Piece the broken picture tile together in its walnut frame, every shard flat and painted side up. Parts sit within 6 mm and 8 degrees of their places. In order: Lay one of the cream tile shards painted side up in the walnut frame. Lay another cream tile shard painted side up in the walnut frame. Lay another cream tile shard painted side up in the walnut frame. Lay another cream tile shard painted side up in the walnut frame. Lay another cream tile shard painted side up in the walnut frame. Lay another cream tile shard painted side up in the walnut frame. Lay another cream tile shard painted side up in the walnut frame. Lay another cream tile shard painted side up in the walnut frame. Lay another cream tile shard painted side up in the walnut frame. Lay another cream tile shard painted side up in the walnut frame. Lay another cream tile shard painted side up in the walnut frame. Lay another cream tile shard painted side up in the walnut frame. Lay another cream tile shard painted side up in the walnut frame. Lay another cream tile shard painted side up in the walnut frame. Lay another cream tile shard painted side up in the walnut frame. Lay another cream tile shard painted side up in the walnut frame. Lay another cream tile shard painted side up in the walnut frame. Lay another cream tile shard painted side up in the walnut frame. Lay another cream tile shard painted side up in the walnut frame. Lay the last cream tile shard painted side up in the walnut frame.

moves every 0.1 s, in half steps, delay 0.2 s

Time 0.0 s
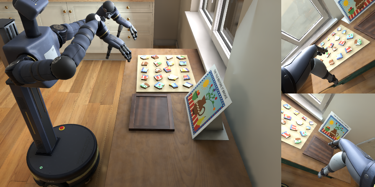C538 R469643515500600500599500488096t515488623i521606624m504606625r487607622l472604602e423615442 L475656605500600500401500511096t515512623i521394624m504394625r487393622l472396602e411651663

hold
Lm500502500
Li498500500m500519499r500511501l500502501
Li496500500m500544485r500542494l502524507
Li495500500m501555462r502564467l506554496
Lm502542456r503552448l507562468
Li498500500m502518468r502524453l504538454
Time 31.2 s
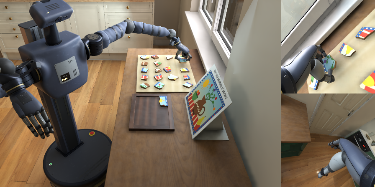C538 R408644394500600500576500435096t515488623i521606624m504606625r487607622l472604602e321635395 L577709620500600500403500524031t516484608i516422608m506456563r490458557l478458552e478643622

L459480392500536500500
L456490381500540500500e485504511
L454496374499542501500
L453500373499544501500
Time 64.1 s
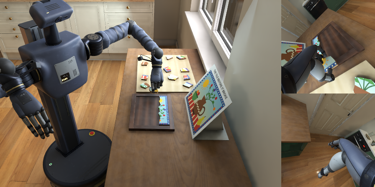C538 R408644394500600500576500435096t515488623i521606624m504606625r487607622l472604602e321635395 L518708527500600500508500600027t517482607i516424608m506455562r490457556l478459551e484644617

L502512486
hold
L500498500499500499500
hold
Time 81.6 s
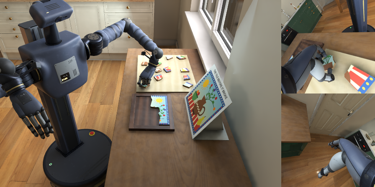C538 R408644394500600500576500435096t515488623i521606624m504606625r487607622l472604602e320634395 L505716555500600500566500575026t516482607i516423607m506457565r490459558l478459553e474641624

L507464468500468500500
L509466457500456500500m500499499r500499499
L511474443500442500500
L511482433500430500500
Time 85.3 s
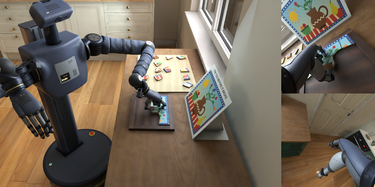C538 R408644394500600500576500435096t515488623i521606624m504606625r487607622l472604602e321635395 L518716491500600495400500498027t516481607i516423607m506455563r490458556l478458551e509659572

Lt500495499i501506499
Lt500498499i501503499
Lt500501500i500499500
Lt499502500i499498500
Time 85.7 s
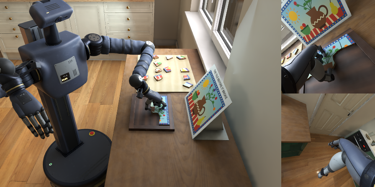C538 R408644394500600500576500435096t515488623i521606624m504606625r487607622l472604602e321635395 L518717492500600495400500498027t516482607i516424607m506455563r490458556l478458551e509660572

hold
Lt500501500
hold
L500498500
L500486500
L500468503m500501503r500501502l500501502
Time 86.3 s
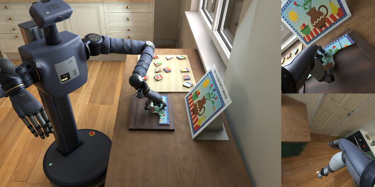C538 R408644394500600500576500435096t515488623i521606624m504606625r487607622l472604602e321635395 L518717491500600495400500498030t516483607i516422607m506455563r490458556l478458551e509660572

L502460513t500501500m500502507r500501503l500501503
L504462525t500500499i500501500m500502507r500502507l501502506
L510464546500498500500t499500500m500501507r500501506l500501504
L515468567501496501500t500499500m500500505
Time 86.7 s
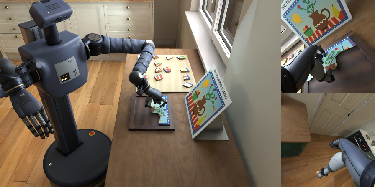C538 R408644394500600500576500435096t515488623i521606624m504606625r487607622l472604602e321635395 L519711493500600495400500498030t516484607i516422607m506456566r490459558l478459552e509657574

L521474591501494501500t500501500r500500502l500500502
L525480608500494500500t501500500m500499502r500500502
L527488620500494500500r500500502
L529496627501492501500r500500502l500500501
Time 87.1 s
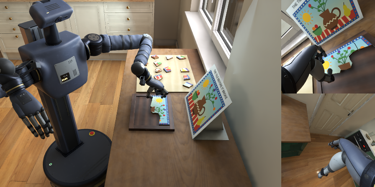C538 R408644394500600500576500435096t515488623i521606624m504606625r487607622l472604602e321635395 L522704506500600496400500495028t516483607i516423607m506457573r490460563l478460557e505653588

L529500630501492501500l500500501
L529500630503494500500t499500500
L529498630501494499500l501501501e404464581
L529500630500492500500
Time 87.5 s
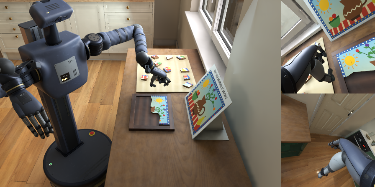C538 R408644394500600500576500435096t515488623i521606624m504606625r487607622l472604602e321635395 L528703533500600496401500490029t517483607i516423607m506456574r490460566l478460558e489645612

L529500630500492500500
L529500630503492500500
L530498628503492500500e423480533
L530500628501492501500
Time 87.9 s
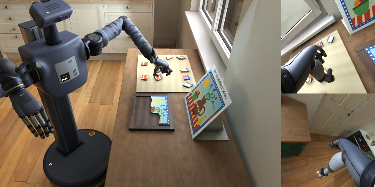C538 R408644394500600500576500435096t515488623i521606624m504606625r487607622l472604602e320634395 L534703562500600497401500485029t516483607i516423607m506456574r490460566l479461559e468637627

L529500630500492500500
L529500630501492499500
L529500630503492500500e468490509
L529500630501492501500e479494506
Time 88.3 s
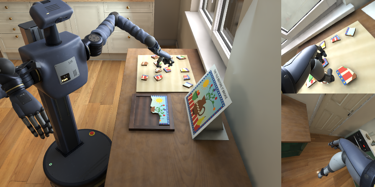C538 R408643394500600500576500435096t515488623i521606624m504606625r487607622l472604602e321635395 L541703590500600498402500479029t516483607i516423607m506456574r490460566l479461559e454633633

L530504628500492500500e490496502
L529508627503494500500e500502500
L529514622503494500500e511514499
L527520615501494499500
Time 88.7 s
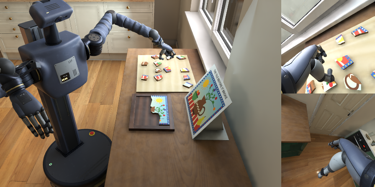C538 R408644394500600500576500435096t515488623i521606624m504606625r487607622l472604602e321635395 L547703618500600498404499473029t516483607i516423607m506456574r490460566l479461559e449631634

L523524598501494499500
L518526580503494500500
L513528554
L508528536
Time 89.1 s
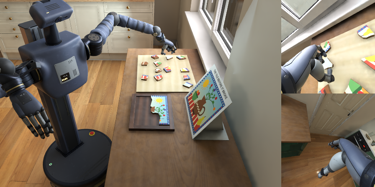C538 R408643394500600500576500435096t515488623i521606624m504606625r487607622l472604602e321635395 L553707643500600499405500469029t516483607i516423607m506456574r490460566l479461559e453635633

L504518520
L502506507
hold
hold
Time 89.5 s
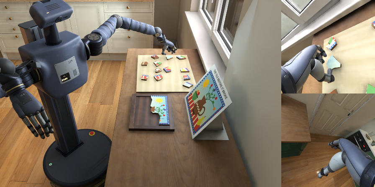C538 R408644394500600500576500435096t515488623i521606624m504606625r487607622l472604602e321635395 L555712652500600500405500468029t516483607i516423607m506456574r490460566l479461559e457638632

L500512500
L503522500
L503524500
L500518500
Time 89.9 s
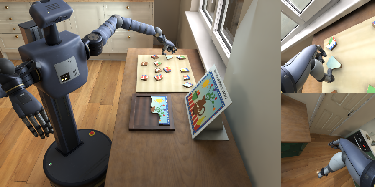C538 R408644394500600500576500435096t515488623i521606624m504606625r487607622l472604602e321635395 L555713652500600500405500468029t516483607i516423607m506456574r490460566l479461559e458638632

L499512499
L499508499
hold
hold
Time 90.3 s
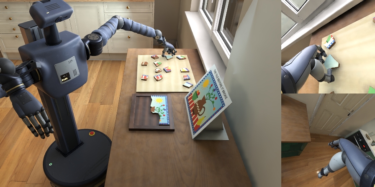C538 R408644394500600500576500435096t515488623i521606624m504606625r487607622l472604602e321635395 L555718652500600500405500468029t516483607i516423607m506456574r490460566l479461559e459639632

Lt501496500i501504500
Lt501495500i501505500
Lt501495500i501505500
Lt501498500i499500500
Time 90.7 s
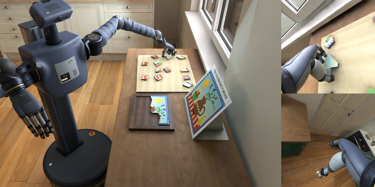C538 R408644394500600500576500435096t515488623i521606624m504606625r487607622l472604602e321635395 L555718652500600500405500468026t516482607i516425608m506456574r490460566l479461559e459639632

Lt500499499i500502499
Lt500498499i500504499m500500497r500500497l500500498
hold
Lt500496499i501505499m500500497l500500497
L500500500t500495499i501505499m500500497r500500497
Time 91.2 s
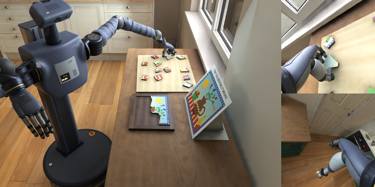C538 R408644394500600500576500435096t515488623i521606624m504606625r487607622l472604602e321635395 L555718652500600500405500468024t517480607i516426607m506456573r490460566l479461559e459639632

Lt500494498i501506498m500500497l501499498
Li501507498m500500497r500500497l501499498
Lm500500497r500500497l501499498
L500496500m500500497l500500498
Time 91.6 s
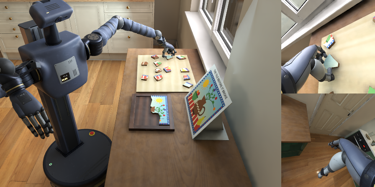C538 R408644394500600500576500435096t515488623i521606624m504606625r487607622l472604602e321635395 L555718652500600500405500468024t516480607i516426607m506456569r491460561l479460555e459639632

L500490500m500500497r500499497l500500498
L500480500
L500472497m500499498l500499498
L496466486m500499498r499499499
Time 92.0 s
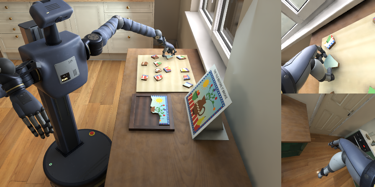C538 R408644394500600500576500435096t515488623i521606624m504606625r487607622l472604602e321635395 L555717652500600500405500468024t516480607i516426608m506456565r491459558l479460553e459639632

L493464472500502500500
L488464450500506500500
L484468430500508500500r500499499l500499499
L480474408500510500500e473484506
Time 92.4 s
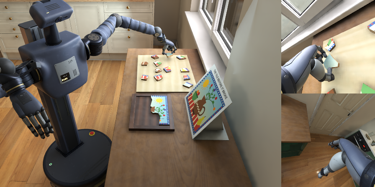C538 R408644394500600500576500435096t515488623i521606624m504606625r487607622l472604602e321635395 L554709647500600500405500469024t516480607i516427608m506455563r490458557l479459551e456636633

L476480391500512500500
L474490378500512500500
L472498374499514501500
L472500371499514501500e506506500
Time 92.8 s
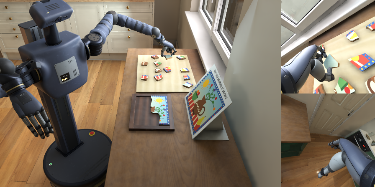C538 R408644394500600500576500435096t515488623i521606624m504606625r487607622l472604602e321635395 L550704627500600501403501476024t516480607i516427608m506455563r490458556l478458551e451632634

L472500371499514501500
L474500373499514501500
L474502373500514500500
L472502371500514500500
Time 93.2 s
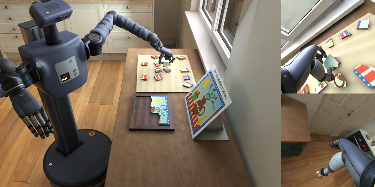C538 R408643394500600500576500435096t515488623i521606624m504606625r487607622l472604602e320634395 L544704599500600501401500487024t516480607i516427608m506455563r490458556l478458551e451632633

L472500371499514501500
L472500371499514501500e562526478
L472500371500514500500e572530467
L474498373500514500500
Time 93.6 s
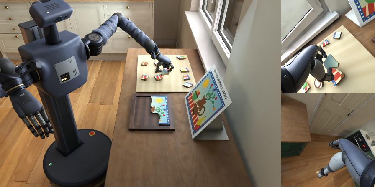C538 R408644394500600500576500435096t515488623i521606624m504606625r487607622l472604602e320634395 L538705571500600501400500497024t516480607i516427608m506455563r490458556l478458551e461634631

L471502373499514501500
L472498371500514500500
L472500371500514500500
L472500371500514500500e590530414
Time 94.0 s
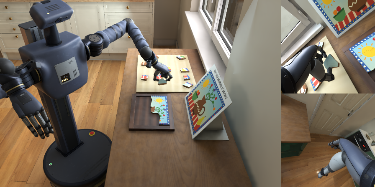C538 R408643394500600500576500435096t515488623i521606624m504606625r487607622l472604602e321635395 L532705543500600500400500507024t516480607i516427608m506455563r490458556l478458551e478641622

L474500373500514500500
L474502373500514500500
L471510373500514500500
L473512380499514499500e551524388
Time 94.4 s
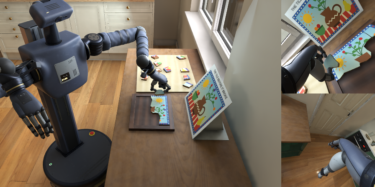C538 R408644394500600500576500435096t515488623i521606624m504606625r487607622l472604602e321634395 L526705515500600501402500517024t516480607i516427608m506455563r490458556l478458551e497648603

L476516391499512499500
L480518408500510500500
L483522426499508501500
L488522450
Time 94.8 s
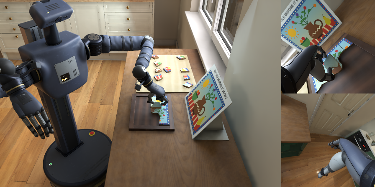C538 R408644394500600500576500435096t515488623i521606624m504606625r487607622l472604602e321635395 L521708490501600501404500527024t516480607i516427608m506455563r490458556l478458551e508654579

L491520468499504499500
L496512483
hold
hold
